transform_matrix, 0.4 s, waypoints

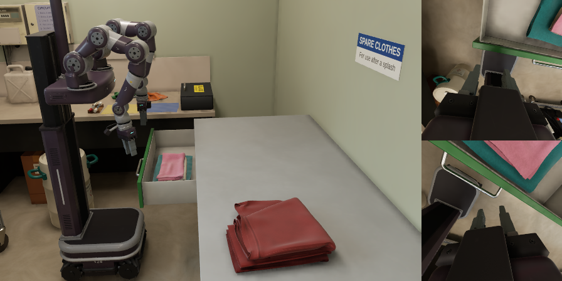R 253 -214 803, 12 -2 -99, 67 -74 10, 34. L 275 127 837, -1 -1 -100, 2 -100 1, 50. Base. Camera 575 -1866 1534, 3 92 -38, 100 -4 -2
right matrix: 0.734 0.668 0.124 0.253 0.675 -0.737 -0.023 -0.214 0.076 0.100 -0.992 0.803; gripper: 0.034
left matrix: 1.000 0.018 -0.008 0.275 0.018 -1.000 -0.007 0.127 -0.008 0.007 -1.000 0.837; gripper: 0.050
base: 0.000 0.000 0.000

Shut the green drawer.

right matrix: 0.539 0.810 0.232 0.253 0.836 -0.549 -0.024 -0.199 0.108 0.207 -0.972 0.788
left matrix: 1.000 0.007 -0.006 0.287 0.007 -1.000 0.009 0.152 -0.006 -0.009 -1.000 0.847
